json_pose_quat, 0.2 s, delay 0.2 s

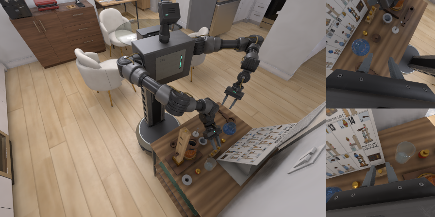R 629 47 105, 70 1 -71, 1 -100 0, 29. L 462 263 203, 16 -45 -88, -93 -36 1, 45. Base. Camera 795 -466 953, -54 34 -77, 52 86 2
{"right": {"position": [0.629, 0.047, 0.105], "rotation": [0.001, -0.925, -0.006, -0.379], "gripper": 0.029}, "left": {"position": [0.462, 0.263, 0.203], "rotation": [0.143, 0.800, -0.548, 0.198], "gripper": 0.045}, "base": [0.000, 0.000, 0.000]}

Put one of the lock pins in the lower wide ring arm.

{"right": {"position": [0.628, 0.059, 0.073], "rotation": [-0.007, -0.925, 0.016, -0.381]}, "left": {"position": [0.462, 0.262, 0.203], "rotation": [0.144, 0.800, -0.548, 0.199]}}
